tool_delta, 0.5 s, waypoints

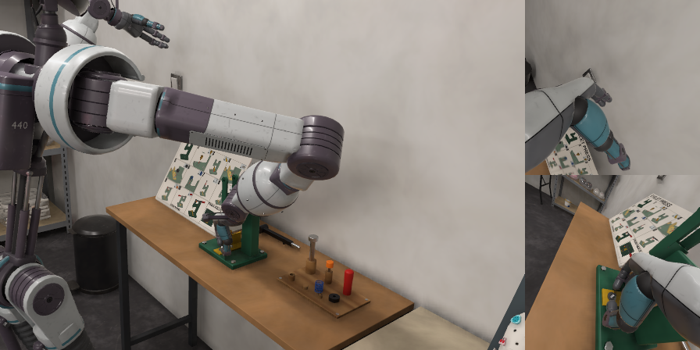R -88 812 1575, 2 100 8, -28 -7 96, 15, tips 25 32 134, 26 81 135, 9 54 93. L -365 193 2080, 96 27 -9, 4 -44 -90, 119, tips 21 14 152, 30 -130 154, 6 -130 154. Base. Camera 837, 2 33 94, 100 -5 0

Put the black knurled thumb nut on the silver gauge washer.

R504480446500500500497t500503499i500500499m500500500 L500500500t500500500m500500500 B500500500
